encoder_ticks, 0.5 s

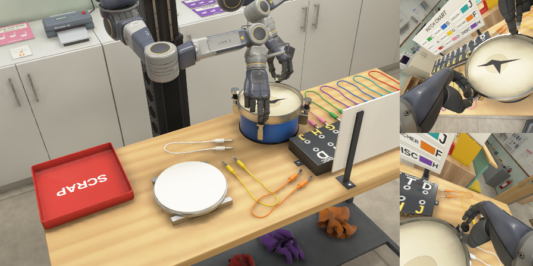R joints -4 86 -88 76 51 -104 107, 521 42 135, 0 0 -100, 85 -53 0, 30, tips 15 25 124, 23 70 125, 6 69 126, -10 40 66, -22 39 60. L joints 71 89 -94 140 50 -84 86, 364 230 134, 0 -1 -100, -96 -26 1, 19, tips 14 -30 124, 24 -65 125, 6 -64 125, -10 -42 56, -22 -42 51. Torso joints 594. Base. Camera 1361 -614 866, -71 37 -60, 50 86 -6
2007,3030,1050,2916,2623,867,3264,30,15,25,124,23,70,125,6,69,126,-10,40,66,-22,39,60,2859,3066,980,3637,2617,1088,3030,19,14,-30,124,24,-65,125,6,-64,125,-10,-42,56,-22,-42,51,594,0,0,2048

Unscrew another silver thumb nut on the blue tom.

1985,3026,1058,2885,2625,836,3302,30,15,25,124,23,70,125,6,69,126,-10,40,66,-21,39,60,2816,3060,980,3636,2606,1023,3110,4,17,-45,120,23,-57,123,6,-56,122,-10,-42,56,-21,-41,52,594,0,0,2048
